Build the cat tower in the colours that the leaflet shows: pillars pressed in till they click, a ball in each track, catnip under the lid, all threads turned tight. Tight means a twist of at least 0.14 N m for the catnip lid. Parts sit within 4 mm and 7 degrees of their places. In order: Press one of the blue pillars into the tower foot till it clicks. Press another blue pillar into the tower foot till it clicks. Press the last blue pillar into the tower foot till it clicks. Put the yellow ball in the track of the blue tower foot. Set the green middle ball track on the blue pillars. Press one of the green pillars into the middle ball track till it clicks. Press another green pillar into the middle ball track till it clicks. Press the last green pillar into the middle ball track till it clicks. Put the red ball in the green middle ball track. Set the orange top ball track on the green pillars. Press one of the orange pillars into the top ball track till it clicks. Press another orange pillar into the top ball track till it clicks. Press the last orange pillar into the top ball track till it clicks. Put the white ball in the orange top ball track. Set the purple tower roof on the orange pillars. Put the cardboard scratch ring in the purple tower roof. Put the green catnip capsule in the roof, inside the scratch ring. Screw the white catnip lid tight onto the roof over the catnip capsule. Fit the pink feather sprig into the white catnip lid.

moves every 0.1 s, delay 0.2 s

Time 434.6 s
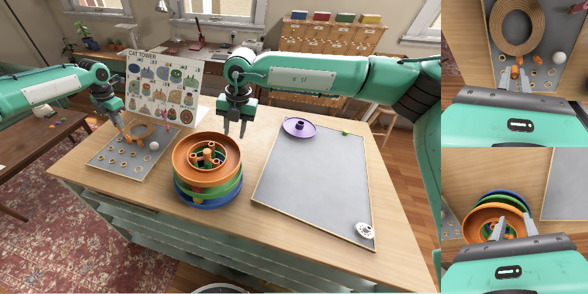C546 R515599363499600500596501471039e600540326 L404612392500600500588500453018e368548305

R547503530501499499500 L550477481499495500500e511485507
R548504529501498499500 L551479480500495499500e513488510
R547504529 L552481480500494499500e514489510
R547505529500498500500 L552483479500494499500
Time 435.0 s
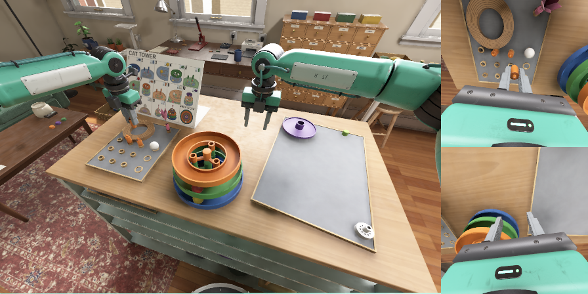C546 R534601375500600500596500474054e610542321 L423602384499600500591500459018e371542306

R546504529 L552483480500495500500
R547506529501499500500 L552485480500495500500
R546507529501499499500 L553486479500494500500e525489516
R547508529501498499500 L553488479500494499500e527488516
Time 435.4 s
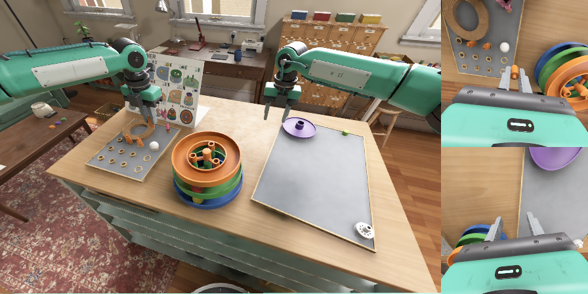C546 R554603388499600500597501476054e616544318 L445595375500600500594500467018e376537310

R545508528 L553489479500495499500e529488516
R545511528500499500500 L553491479500496499500
R544513528500499500500 L553492479500496500500
R542516527501499500500 L552495479500496500500
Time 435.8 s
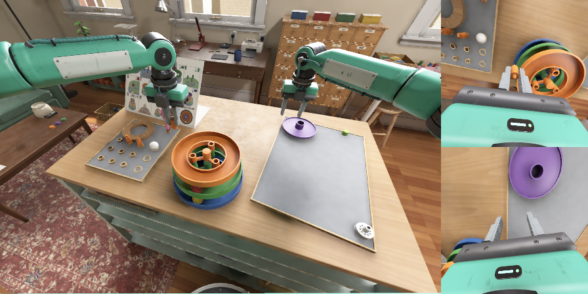C546 R573607400500600500598500478054e618547317 L467591367500600500597500475018e386532316

R538519525501499499500 L549498480500496500500e535494515
R528523518501499499500 L540504483500497499500e530497512
R516524511 L530509487500498499500e522501509
R506520504 L516513492
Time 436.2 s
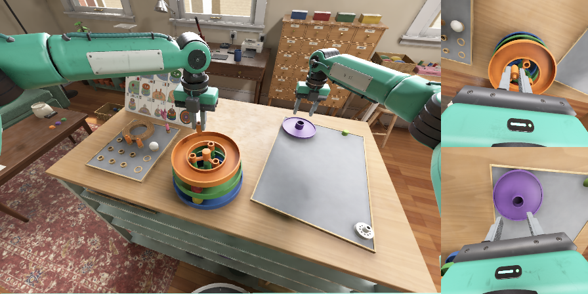C546 R590615411500600500598500480054e614553320 L488590358499600499598501480018e400529322

R500514501 L506512496
R498506499 L501507498
hold
L499499499
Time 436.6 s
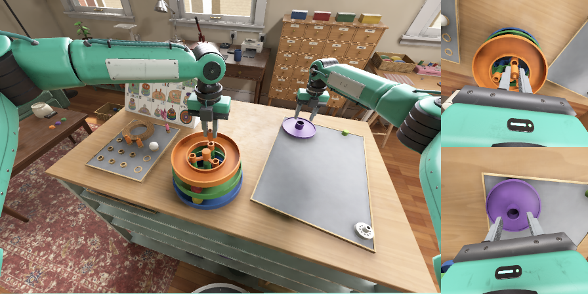C546 R593623413500600500598500480054e612557321 L494595356500600499598500482018e406530325

R500499498
hold
R499499499
L498499499
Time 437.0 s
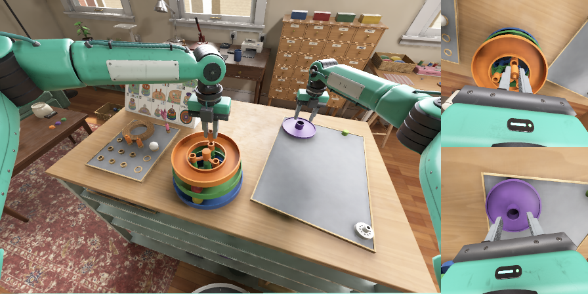C546 R594623413500600500598500480054e612557321 L494595356500600499598500482018e407530325

L497500499
L497500499
hold
hold
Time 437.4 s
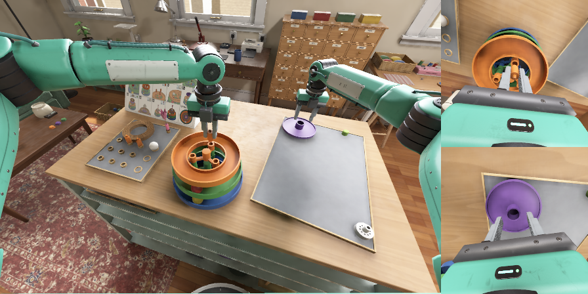C546 R593623413500600500598500480054e612557321 L494595356500600499598500482018e406530325

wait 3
L500504499
L501509500
L501512500
L500511500
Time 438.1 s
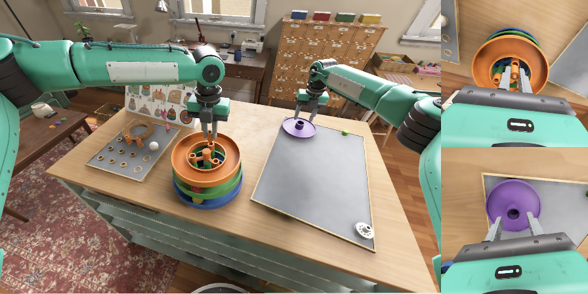C546 R593623413500600500598500480054e612557321 L494596356500600499598500482018e406531325

L499510499
L499511499
L499510499
L499512499
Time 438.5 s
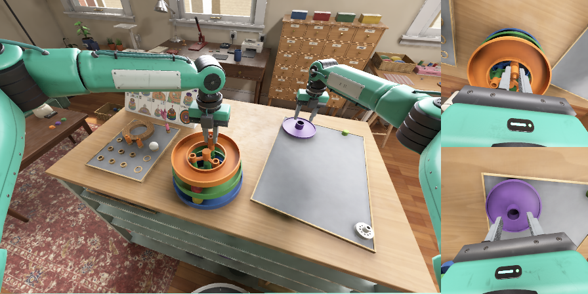C546 R593623413500600500598500480054e612557321 L494601356500600499598500482018e407534326

L499512498
hold
hold
L499512498
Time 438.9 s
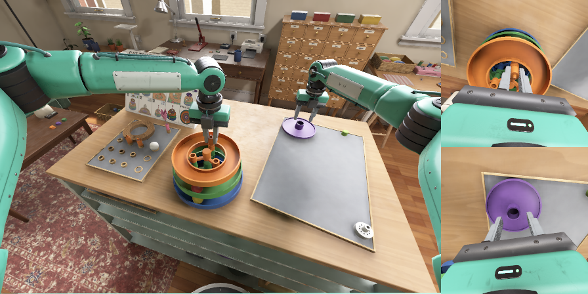C546 R593623414500600500598500480054e612558322 L494602357500600499598500482018e407535327

hold
L499507498
L499503498
L499500498
L499498498
L499497498
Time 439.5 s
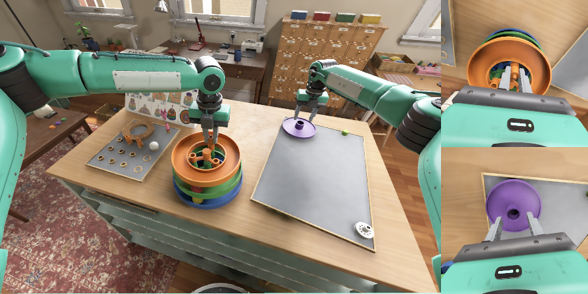C546 R593623414500600500598500480054e611558322 L494601357500600499598500482018e407534327

Le502497500
hold
hold
hold
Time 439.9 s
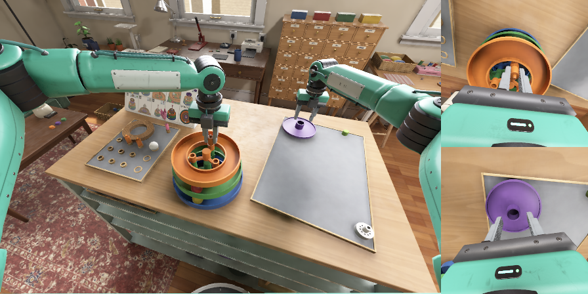C546 R593623413500600500598500480054e612557321 L494601356500600499598500482018e406534326

L499499499500500500515
hold
hold
hold
L499493499
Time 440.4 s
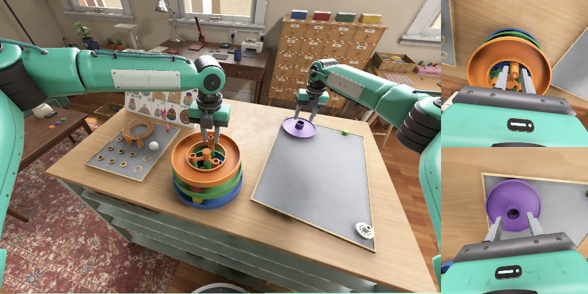C546 R593623413500600500598500480054e612557321 L494601356500600500598500481033e407533326

L499481499
L491472502
L477470506501499500500
L462477511502499500500e473493487
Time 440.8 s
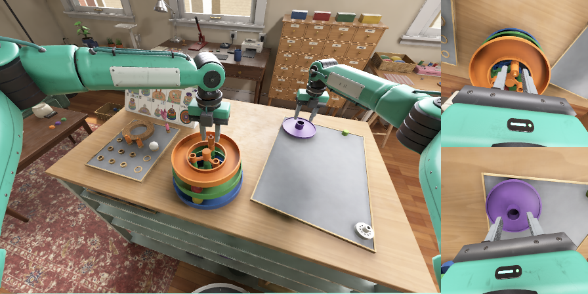C546 R593623413500600500598500480054e612557321 L494598356500600499598500482033e406532325

L452488514e467498485
L448498516502500500500e465504484
L448504516502500500500e466509484
L448506516502500500507e468511484
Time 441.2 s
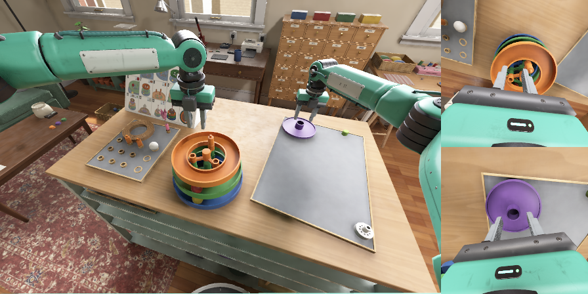C546 R593623413500600500598500480054e612558322 L481589361500600501598500482033e396529320

L448508516502500500500e470512484
L449510516503500500500e472512484
L450512516503500500500e474513484
L450513516503500500500e476514484
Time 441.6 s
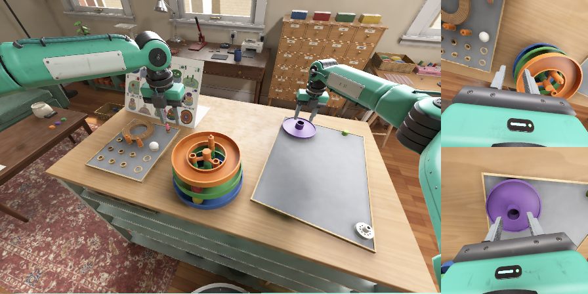C546 R593623413500600500598500480054e612557321 L459591368501600504598500482040e382532313

L450513516e479514485
L450514516502500500500e482512486
L452516515503500499500e484511487
L452518515
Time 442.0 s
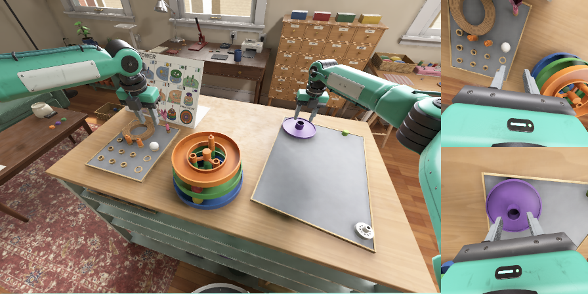C546 R594623413500600500598500480054e612558321 L439597376501600508598500482040e371537306

L453519516503500500500
L455522516
L459524515502499500500
L467525512
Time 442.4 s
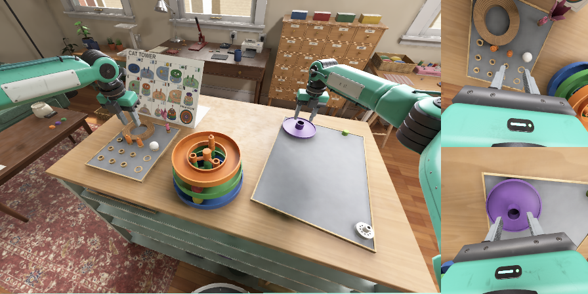C546 R594623413500600500598500480054e612557321 L419604383503599511598499482040e364543300

L479525509502500500500e501509503
L490522505e503507505
L497517502
L500510500
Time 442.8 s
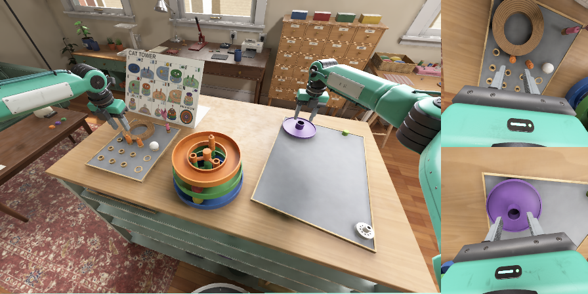C546 R594623413500600500598500480054e612557321 L405615389503599513599499483040e362548298

L500503500
hold
L501499499
hold
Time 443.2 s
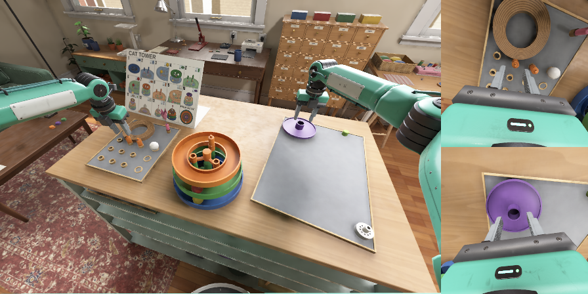C546 R594623413500600500598500480054e612558321 L404620390503599514598500483040e362550299

hold
hold
L502498499
hold
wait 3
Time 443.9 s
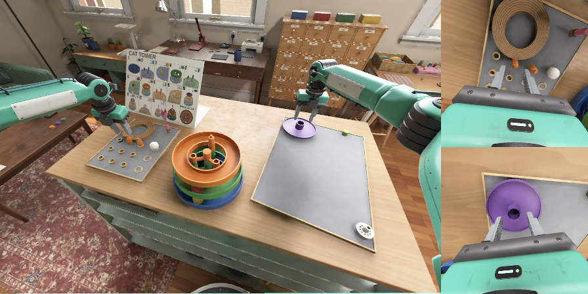C546 R594623413500600500598500480054e612558321 L404620390503599514598500483040e362550299

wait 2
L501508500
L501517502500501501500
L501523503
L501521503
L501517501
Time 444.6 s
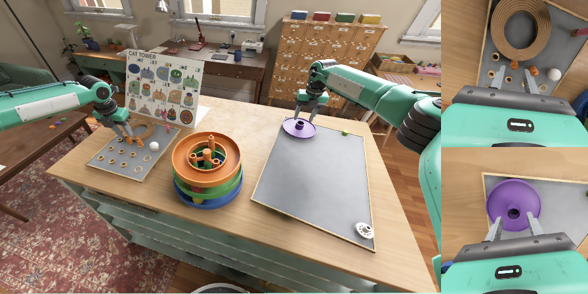C546 R594623413500600500598500480054e612558322 L405624391502599514598500482040e363552300

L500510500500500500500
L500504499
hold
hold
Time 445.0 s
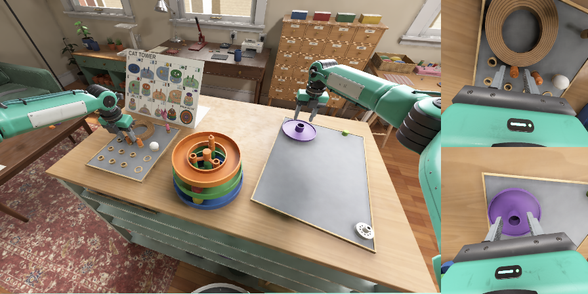C546 R594623413500600500598500480054e612558321 L405632392502599514598500482040e364555301

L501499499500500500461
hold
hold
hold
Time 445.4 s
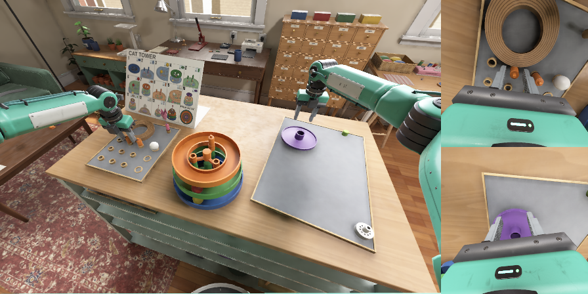C546 R594623413500600500598500480054e612558321 L405632392502599514598500482027e364555302

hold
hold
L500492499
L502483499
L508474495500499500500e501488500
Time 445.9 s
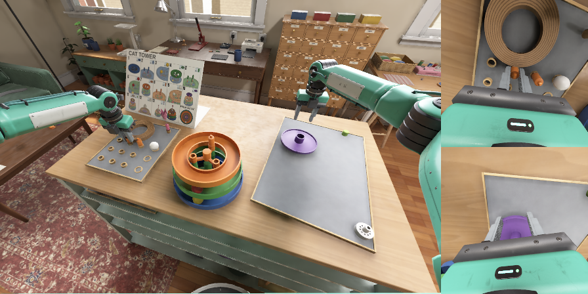C546 R594623413500600500598500480054e612558321 L405632392502599513598500482018e365555302

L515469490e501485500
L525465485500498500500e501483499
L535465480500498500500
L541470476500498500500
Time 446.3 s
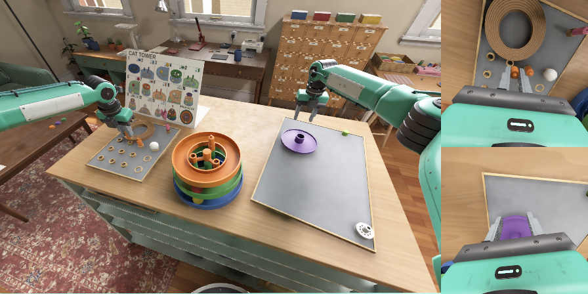C546 R594623413500600500598500480054e612558321 L409621389502599514599500483018e364551301

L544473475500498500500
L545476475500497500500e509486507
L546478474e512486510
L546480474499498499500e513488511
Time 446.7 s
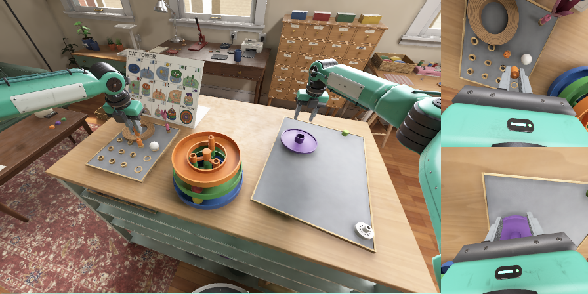C546 R594623413500600500598500480054e612558321 L426609380501599514599501486018e364545300

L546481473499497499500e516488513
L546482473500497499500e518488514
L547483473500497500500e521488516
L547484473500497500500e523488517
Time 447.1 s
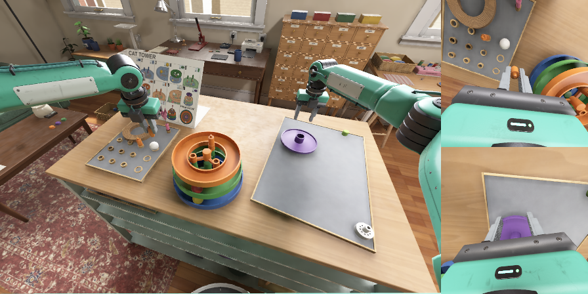C546 R594623413500600500598500480054e612557321 L445601369501599514600501490018e369539304

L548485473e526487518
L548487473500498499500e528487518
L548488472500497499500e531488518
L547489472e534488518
